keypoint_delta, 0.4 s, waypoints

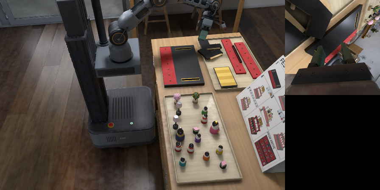R 308 846 1282, -33 76 -56, -6 -61 -79, 47. Base. Camera 962, -4 72 70, 100 6 0

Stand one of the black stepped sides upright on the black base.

R499498464557532577479544543 B500500500
